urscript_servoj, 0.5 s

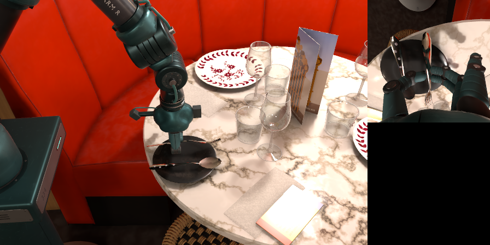R joints -6 34 122 -3 24 -82, 488 69 36, 0 5 -100, 0 100 5, 8, tips 0 -15 127, 35 90 140, 12 11 131, -12 11 131, -35 89 140. Camera 513 -622 737, 0 74 -67, 100 -4 -5
servoj([-0.1106, 0.5893, 2.1231, -0.0564, 0.4231, -1.4385])
rq_move(240)
set_thumb([0.000, -0.015, 0.127])
set_index([0.035, 0.090, 0.140])
set_middle([0.012, 0.011, 0.131])
set_ring([-0.012, 0.011, 0.131])
set_little([-0.035, 0.089, 0.140])

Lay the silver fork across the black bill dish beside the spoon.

servoj([-0.1079, 0.6257, 2.1251, -0.0600, 0.3866, -1.4443])
rq_move(255)
set_thumb([0.000, -0.004, 0.122])
set_index([0.035, 0.089, 0.140])
set_middle([0.012, -0.002, 0.122])
set_ring([-0.012, -0.003, 0.121])
set_little([-0.035, 0.088, 0.140])
